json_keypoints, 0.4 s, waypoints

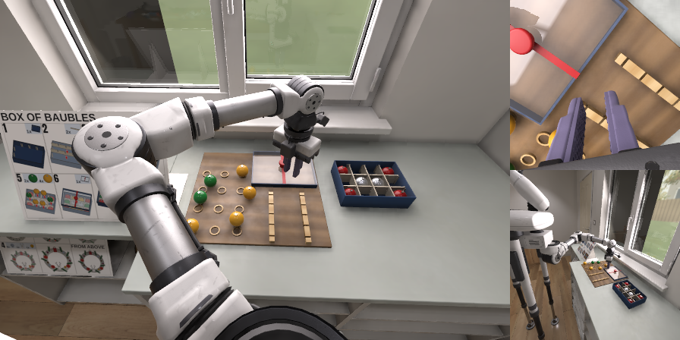R 708 47 109, 1 0 -100, -44 -90 0, 20. Base. Head 16 45. Camera 248 22 559, 68 19 -71, 28 -96 0
{"arm": {"points": [707.8, 47.3, 229.2, 717.2, 65.5, 109.3, 699.6, 29.1, 109.2]}, "base": [0.0, 0.0, 0.000], "head": [0.279, 0.787]}

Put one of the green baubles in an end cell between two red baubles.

{"arm": {"points": [692.7, 147.6, 228.4, 709.4, 160.0, 108.5, 677.6, 135.1, 108.3]}, "base": [-0.1, 0.2, 0.000]}
